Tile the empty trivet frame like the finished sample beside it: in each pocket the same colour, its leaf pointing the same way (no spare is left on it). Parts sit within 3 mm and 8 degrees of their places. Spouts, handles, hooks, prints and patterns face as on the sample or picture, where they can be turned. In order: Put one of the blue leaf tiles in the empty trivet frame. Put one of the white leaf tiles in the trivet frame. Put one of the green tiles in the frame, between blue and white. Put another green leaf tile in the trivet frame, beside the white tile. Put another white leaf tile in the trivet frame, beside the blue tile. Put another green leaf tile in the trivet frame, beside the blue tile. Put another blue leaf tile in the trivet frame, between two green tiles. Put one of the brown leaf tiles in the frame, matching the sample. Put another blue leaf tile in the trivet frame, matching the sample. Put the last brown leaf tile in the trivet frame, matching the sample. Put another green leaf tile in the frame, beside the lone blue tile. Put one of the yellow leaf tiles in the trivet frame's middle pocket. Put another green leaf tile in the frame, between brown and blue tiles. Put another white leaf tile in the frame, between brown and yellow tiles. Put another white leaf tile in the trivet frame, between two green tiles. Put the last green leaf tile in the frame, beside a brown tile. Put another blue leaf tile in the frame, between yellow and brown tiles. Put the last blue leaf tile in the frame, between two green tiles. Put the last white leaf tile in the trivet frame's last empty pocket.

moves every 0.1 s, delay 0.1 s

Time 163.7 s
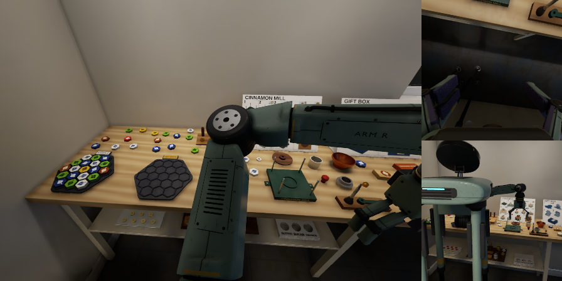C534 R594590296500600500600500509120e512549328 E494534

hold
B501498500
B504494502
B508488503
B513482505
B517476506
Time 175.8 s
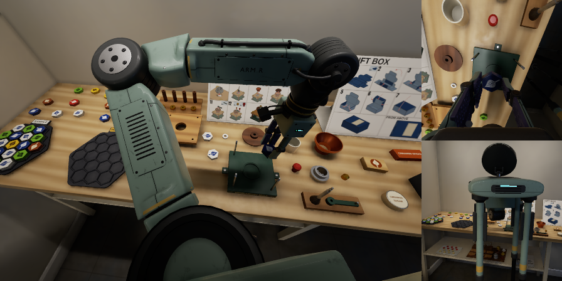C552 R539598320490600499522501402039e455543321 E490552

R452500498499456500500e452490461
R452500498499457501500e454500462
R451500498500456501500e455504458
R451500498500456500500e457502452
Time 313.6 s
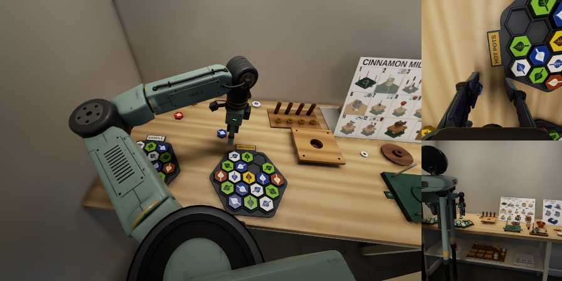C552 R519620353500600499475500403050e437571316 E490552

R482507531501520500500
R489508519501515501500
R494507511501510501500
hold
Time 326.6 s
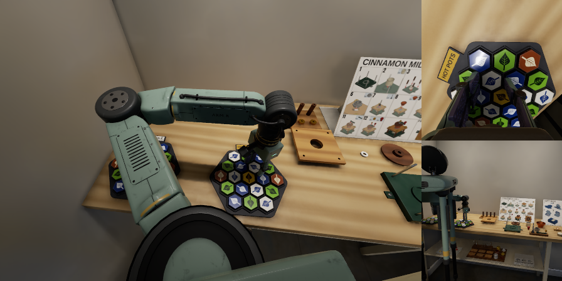C552 R539624321500600500544500410051e449567325 E490552

R500464500
R501455502
R503450503
R505455505e509477500
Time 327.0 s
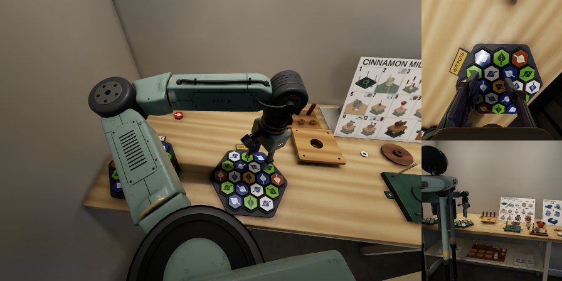C552 R539608322500600500544500410050e450559324 E490552

R506467507e510482501
R507484508e508490502
R507496507
R504501505
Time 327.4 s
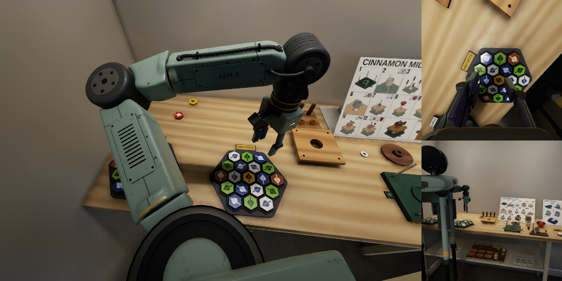C552 R541597324500600500544500410050e453554324 E490552

hold
hold
hold
hold
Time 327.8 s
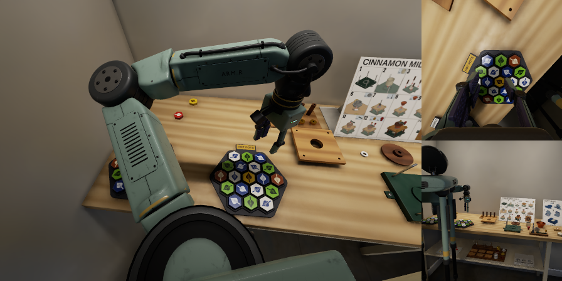C552 R542597325500600500544500410050e454554325 E490552

hold
hold
hold
hold
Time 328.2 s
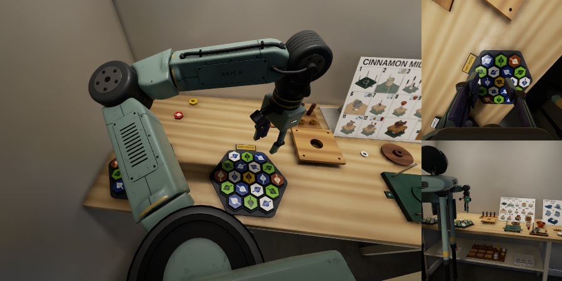C552 R542597325500600500544500410050e454554325 E490552

hold
hold
hold
hold
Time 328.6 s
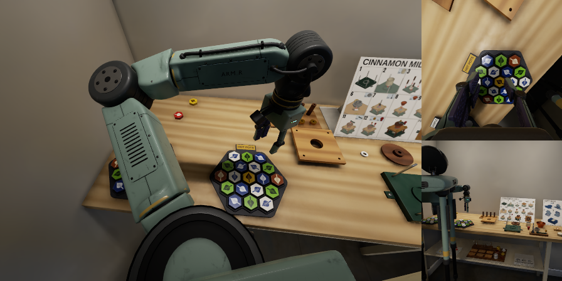C552 R542597325500600500544500410050e454554325 E490552

done
